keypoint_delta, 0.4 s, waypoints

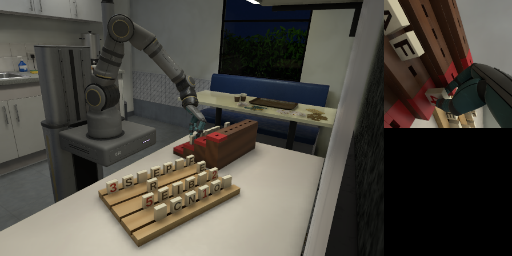R 19 331 879, -25 92 -31, 75 -2 -67, 2, tips 13 29 104, 13 50 105, 6 37 57. Base. Camera 1274, 1 32 95, 100 -4 0

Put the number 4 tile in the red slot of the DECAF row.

R499502501497501503504501497t500498500i500501500m500500501 B500500500
